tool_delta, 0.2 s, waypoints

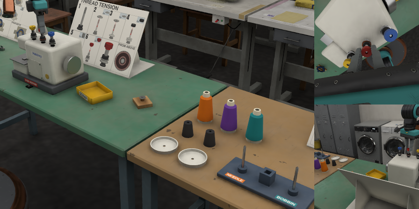R -461 570 1697, 0 100 0, 43 0 -90, 23. Camera 819, 0 47 88, 100 0 0

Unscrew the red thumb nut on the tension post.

R500500500500500500478
